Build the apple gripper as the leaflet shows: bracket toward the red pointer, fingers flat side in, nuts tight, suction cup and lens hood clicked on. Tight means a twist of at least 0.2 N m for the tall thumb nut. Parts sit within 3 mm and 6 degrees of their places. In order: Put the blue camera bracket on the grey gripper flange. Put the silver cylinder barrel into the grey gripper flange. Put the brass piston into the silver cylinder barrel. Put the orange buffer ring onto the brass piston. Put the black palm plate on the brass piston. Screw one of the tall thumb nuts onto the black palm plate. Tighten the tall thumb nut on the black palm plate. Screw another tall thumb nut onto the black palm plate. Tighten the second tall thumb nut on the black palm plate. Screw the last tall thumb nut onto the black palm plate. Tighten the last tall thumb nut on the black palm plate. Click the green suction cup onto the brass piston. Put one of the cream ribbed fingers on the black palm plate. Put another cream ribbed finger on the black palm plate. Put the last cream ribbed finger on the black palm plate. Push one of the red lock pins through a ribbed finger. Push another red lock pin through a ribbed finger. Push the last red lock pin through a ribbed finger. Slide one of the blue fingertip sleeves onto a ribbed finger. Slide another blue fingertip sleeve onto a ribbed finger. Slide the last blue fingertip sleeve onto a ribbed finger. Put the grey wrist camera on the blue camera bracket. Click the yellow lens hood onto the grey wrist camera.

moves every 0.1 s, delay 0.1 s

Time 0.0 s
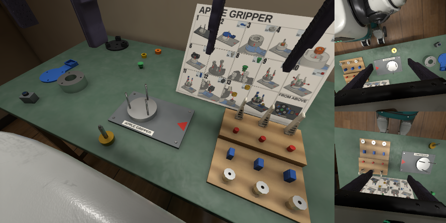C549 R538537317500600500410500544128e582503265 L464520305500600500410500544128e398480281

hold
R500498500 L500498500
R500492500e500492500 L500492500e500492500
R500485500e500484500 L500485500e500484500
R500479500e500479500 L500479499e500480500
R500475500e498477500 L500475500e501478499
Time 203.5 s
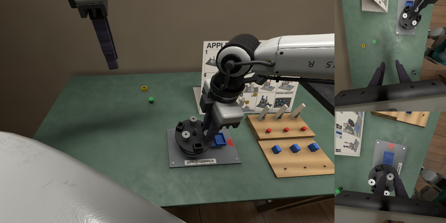C549 R532601314500600500513500401025e587512267 L464556343500600500528500404039e400515314

L514541526500494500500
L515544528500493500500
L515545529501493499500
L515545529501493499500e518509512
R500498500 L515544528501493500500
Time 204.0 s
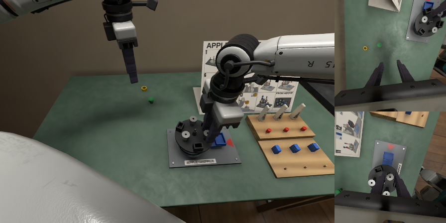C549 R533601314501600500513500401034e587512267 L471578358500600500538500408049e407521320

R501487499 L515544528501494500500
R504476498 L515545528501494499500
R515470491500503500500 L514546526501494499500
R528470484500507500500 L512546522501494499500
R537473479499509500500 L508539514
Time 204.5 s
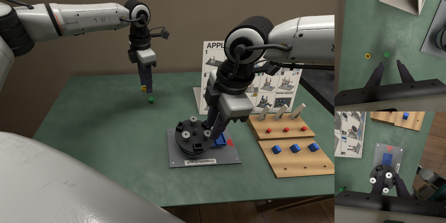C549 R534594313501600500512500401034e590507263 L478600371500600499548499412049e420529327

R541477476499509500500 L504529507501499500500
R542479475499509500500 L501516503501499500500
R542480476499510500500
R543480476499510500500e525492461
R543481476499509500500
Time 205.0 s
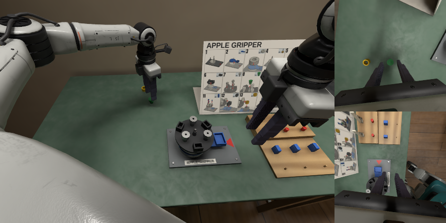C549 R558579300500600500493500400034e608501244 L481616377500600500553500415049e425535329

R543481476499509500500
R542480476499510499500
R542480476499510499500
R543481475499510499500
R543481476499510500500
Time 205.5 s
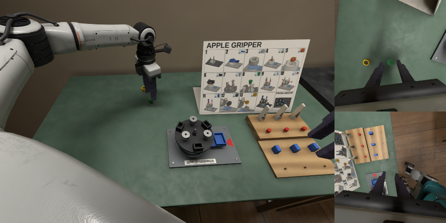C549 R581568287500600500475500403034e619500222 L481616377500600500553500415049e425535329

R543480476500509500500
R543480476500509499500e506505468
R541481477499509499500
R533485482499508499500
R524489487499506499500
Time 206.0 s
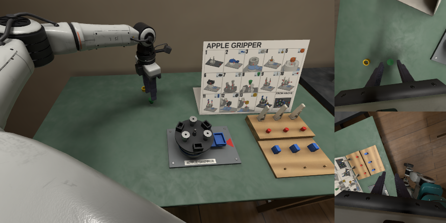C549 R605557274499600501458500409034e625505202 L481616377500600500553500415049e425535329

R514494493
hold
hold
hold
L500508500
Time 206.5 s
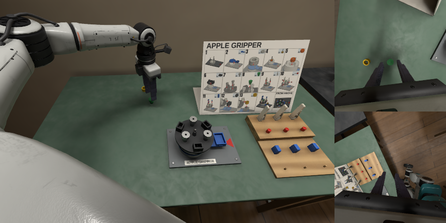C549 R611554270500600500453500412034e625507199 L481617377500600500553500415049e425535329

L500515500
L500517500
L500515500
L500509500
hold
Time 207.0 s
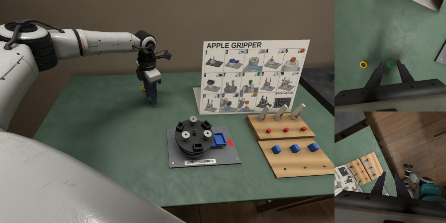C549 R611554270500600500453500412034e625506199 L481623377500600500553500415049e426538329

hold
L500500500500500500460
L500500500500500500460
L500500500500500500460
L500500500500500500460
hold
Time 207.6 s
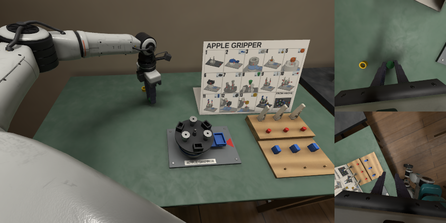C549 R611554270500600500453500412034e625506199 L481624377500600500553500415025e426538329

hold
L501498499
L502488497500501500500
L505477493500503500500
L513471482500507500500
L521471470499511500500e499482499
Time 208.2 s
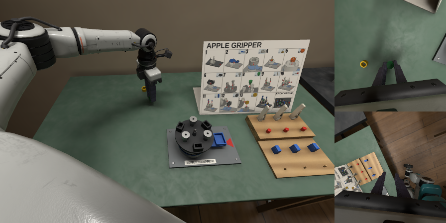C549 R611554270500600500453500412034e625506199 L482619375500600500551500414025e425536329

L526474464499513500500
L527477462499514500500
L527479462499514500500
L527480462499514500500
L528480461499514500500
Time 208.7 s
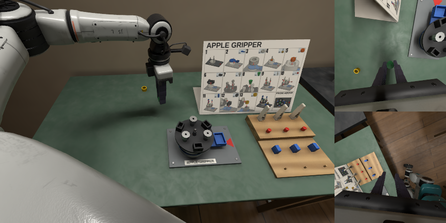C549 R611554270500600500453500412034e625506199 L496604357500600500529500404025e426528329

R500500500 L528480461500514500500
L528480461500514500500
L528480461499514500500
L528481461499514500500
L527483462499513500500e527487499
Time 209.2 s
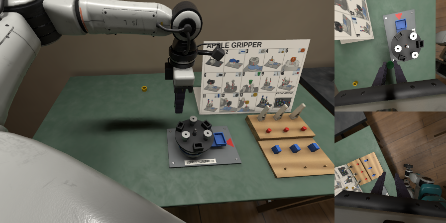C549 R611554270500600500453500412034e625506199 L511593335500600500502500400025e437522330

L525490466500512500500
L521500471500510500500
L512510483499506499500
L504517494499503499500
L500512499
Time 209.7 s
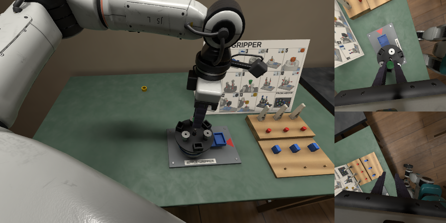C549 R611554270500600500453500412034e625506199 L523590319500600500482500402025e449519330

L500504500
hold
hold
L500503501
L501506502
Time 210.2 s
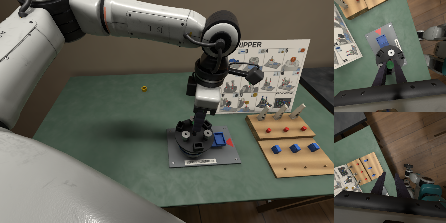C549 R611554270500600500453500412034e625506199 L523594318500600500481500402025e449521330

L501507501
L500505500
L500503500
hold
hold
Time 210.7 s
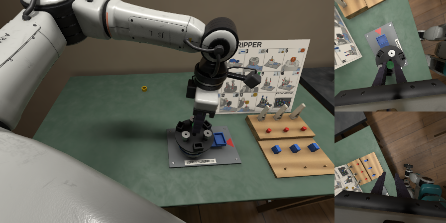C549 R611554270500600500453500412034e625506199 L524596319500600500481500402025e450522330

hold
L500502500
L500504500
L500505500
L500505500
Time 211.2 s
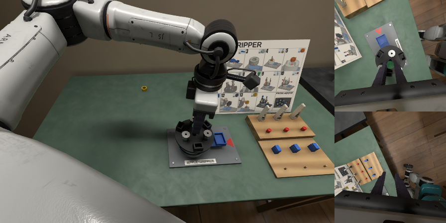C549 R611554270500600500453500412034e625506199 L524597319500600500481500402025e450523330

hold
L500505501
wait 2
L500503501
L500501501
L500499500
L500498500501499500500
L500497500
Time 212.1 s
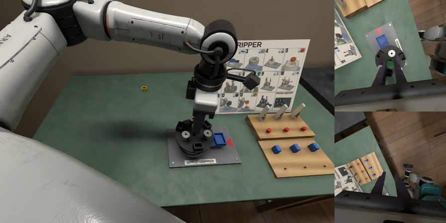C549 R611554270500600500453500412034e625506199 L524597319500600500481500402025e450523330

hold
hold
hold
R500500500 L500501500
L500503500
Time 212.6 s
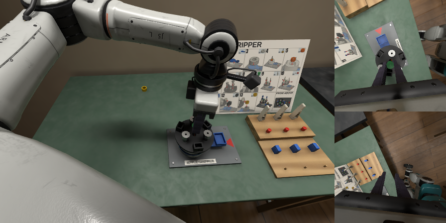C549 R611554270500600500453500412034e625506199 L524597319500600500482500402025e450522330

hold
hold
L500501500500500500514
L500501500500500500511
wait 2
L499494501
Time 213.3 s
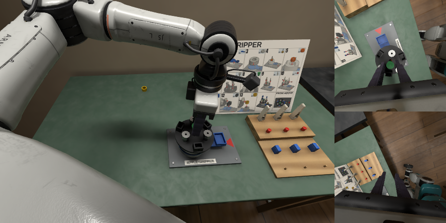C549 R611554270500600500453500412034e625506199 L524597319500600500482500402039e450523330

L498482501
L489472504500497500500
L476468510500492500500
L465468514500489500500
L460471516499488501500e460487494
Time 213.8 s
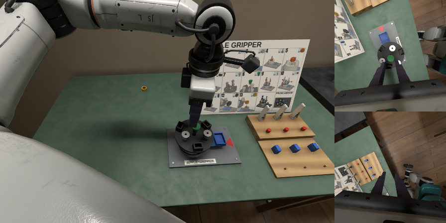C549 R611554270500600500453500412034e625506199 L518587321500600501487501401036e443518330

L458474516499487501500
L458476516500487501500
L457477517500487501500
L457476518500487500500
L458476517500486500500
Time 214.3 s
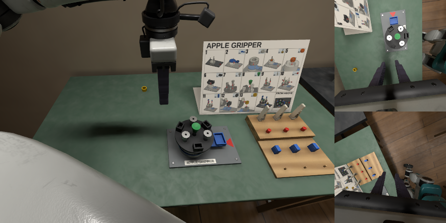C549 R611554270500600500453500412034e625506199 L495572330500600500512500401036e421514325

L458476517500486501500
L458476517500487501500e473498485
L458477517500487501500e476498485
L463480514500489501500
L472484511500491501500
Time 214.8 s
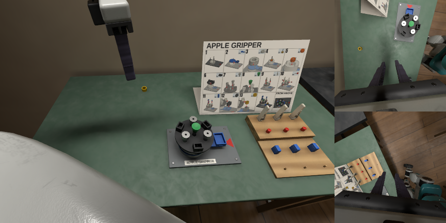C549 R611554270500600500453500412034e625506199 L472559339501600500537500407036e403515316

L482489508500494501500
hold
hold
hold
hold
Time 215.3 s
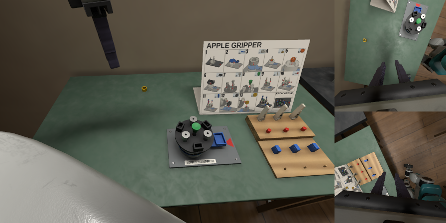C549 R611554270500600500453500412034e625506199 L463554342500600500545500411036e399515314

hold
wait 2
B500500503
B500500513
B500500528
R499500501 B500500542
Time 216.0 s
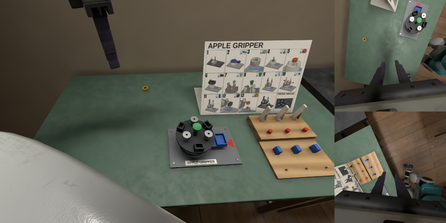C549 R611554270500600500453500412034e625506199 L463554342500600500545500411036e400515314

L498501500 B500500553
R499500501 B500500562
B500500568
B500500571
B500500571
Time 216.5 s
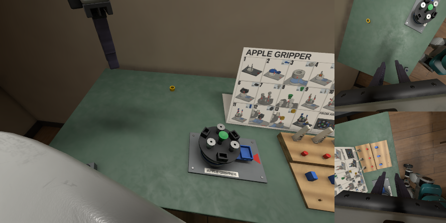C549 R611554270500600500453500412034e625506203 L463554342500600500545500411036e397515311

B500500568
B500500562
B500500552
B500500541
B500500528
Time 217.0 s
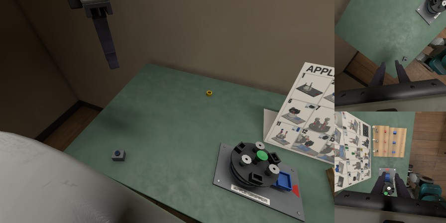C549 R611554270500600500453500412034e625506202 L463554342500600500545500411036e398515312

R501500499 L501499500 B500500513
L502500500
R501500499 L502500500
hold
hold
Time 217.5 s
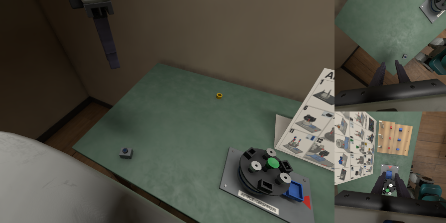C549 R611554270500600500453500412034e625506199 L463554342500600500545500411036e400515314

R509509502500500500507
R520519503
R530527505500499500500
R535532506
R537534507500499500500
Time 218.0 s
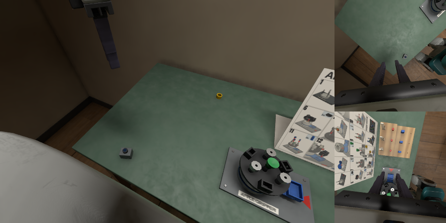C549 R619561271500600500454500411041e627510199 L463554342500600500545500411036e400515314

R538534507
R538535506501499499500
R536535506501499499500
R533537506e502508508
R529538506501499499500e502508510
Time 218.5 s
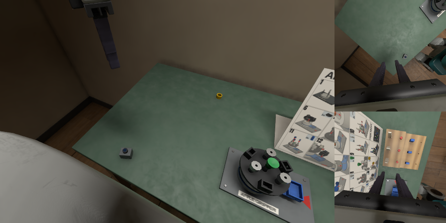C549 R639581275499600500455499411041e629517201 L463554342500600500545500411036e400515314

R519533504e502509506
R508526501e502508503
R502514501
hold
R500500500500500500500
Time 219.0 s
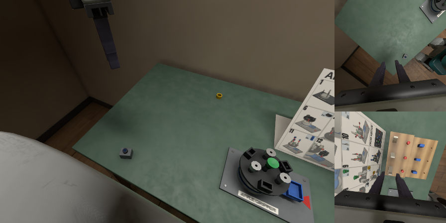C549 R648596277500600500456500410041e629521204 L463554342500600500545500411036e400515314

hold
hold
R499511500
R499523500
R500529500
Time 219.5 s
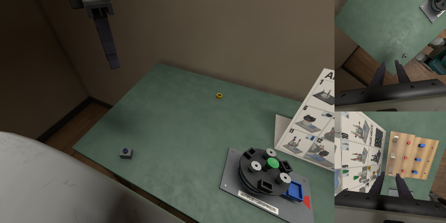C549 R648598277500600500456500410041e630522205 L463554342500600500545500411036e400515314

R500529500
R500527500
R500523501
R500514501
hold
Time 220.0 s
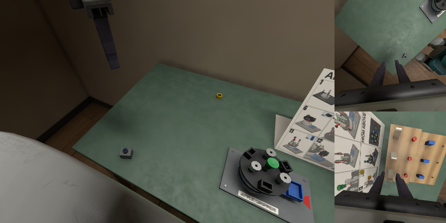C549 R648613277500600500456500410041e630526207 L463554342500600500545500411036e400515314

hold
hold
R500500500500500500460
hold
hold
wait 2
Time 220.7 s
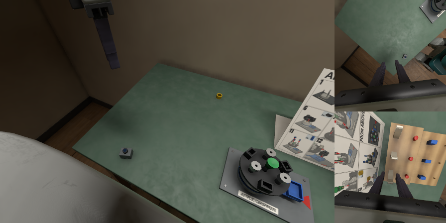C549 R648614277500600500456500410041e630527207 L463554342500600500545500411036e400515314

hold
hold
hold
R500498500
R500490500
R500480500
